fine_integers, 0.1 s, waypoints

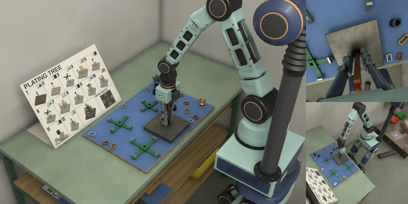R 424 0 65, 0 0 -100, -1 -100 0, 23. Base. Camera -315 1052 1156, 48 -62 -61, -79 -61 0
42440,-26,6475,31400,-167,-26,2280,0,0,0

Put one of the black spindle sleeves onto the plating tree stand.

42434,-41,6320,31417,-2,7,1700,2,61,-4
